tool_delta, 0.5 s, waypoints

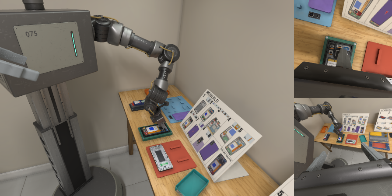R -272 129 353, 60 57 56, 67 3 -74, 110. L 115 671 797, 42 90 14, 31 0 -95, 0. Base. Camera 719, 1 51 86, 100 -2 0

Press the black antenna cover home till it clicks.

R499499499500500500500 L497499504 B500500500
